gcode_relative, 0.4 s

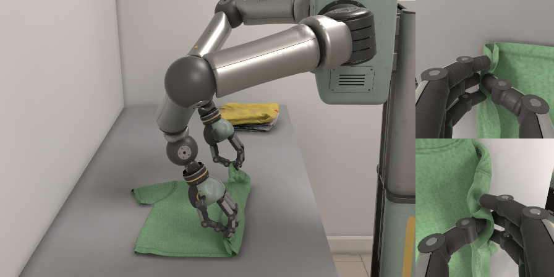R 350 -163 101, -42 5 -91, -91 -4 42, 2, tips 0 -7 142, 23 4 144, 0 13 147, -23 6 145. L 339 177 65, -44 -1 -90, 90 -4 -44, 0, tips 0 5 142, 23 -3 144, 0 -12 147, -23 -3 144. Base. Camera 196 1463 763, 13 -93 -33, -99 -13 -3

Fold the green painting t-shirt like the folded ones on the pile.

T1 G91 G1 X29.7 Y-0.6 Z-16.9 A1.6 B3.4 C4.0 S0.0
T1 M100 (thumb) 0.0 1.4 0.0
T1 M100 (index) 0.0 0.1 0.9
T2 G91 G1 X13.8 Y-0.4 Z-7.8 A0.1 B4.8 C0.0 S0.0
T2 M100 (middle) 0.0 1.0 0.2
